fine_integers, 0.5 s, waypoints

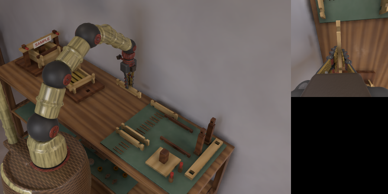R 707 123 933, 1 -1 -100, -100 3 -1, 11. Base. Camera -428 -868 2161, 60 45 -66, 64 -77 5
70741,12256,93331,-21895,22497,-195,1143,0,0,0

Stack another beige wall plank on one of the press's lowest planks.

68958,31367,95801,-21591,22720,-156,661,-3,6,1
